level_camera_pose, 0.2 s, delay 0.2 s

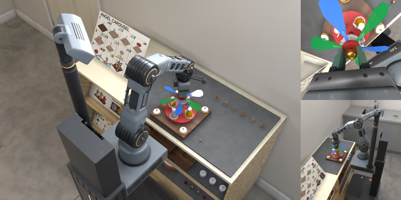R 134 1226 1102, 0 100 -1, 6 -1 -100, 33. Base. Camera 1421, -2 76 65, 100 2 0
R533806525500600499506499400033 B500500500

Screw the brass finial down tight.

R533806526500600500557500418022
